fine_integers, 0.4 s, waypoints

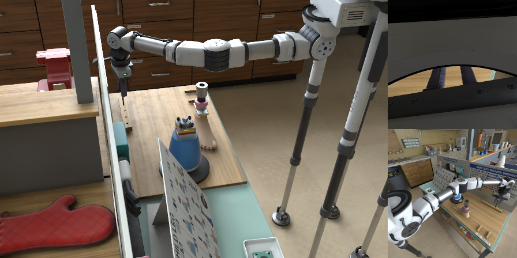R 898 -191 898, 0 -1 -100, 18 -98 1, 26. Base. Camera 988 1281 1865, -19 -76 -62, -97 23 3
89805,-19146,89784,31206,2818,58,2618,0,0,0

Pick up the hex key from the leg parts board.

89838,-19040,86664,31204,2815,81,2618,-2,-2,1
